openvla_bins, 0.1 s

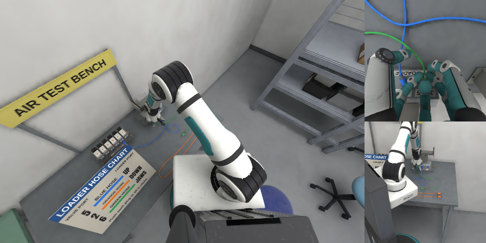R -217 -9 1024, -18 33 93, -98 -16 -14, 43, tips 0 -60 146, 21 -7 146, 6 6 147, 12 -17 93, -11 -5 147. Base. Camera 1797, 0 -48 -88

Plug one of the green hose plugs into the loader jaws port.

128 128 128 130 125 128 66 128 128 128 128 128 128 128 128 128 128 128 128 128 128 128 128 128 128
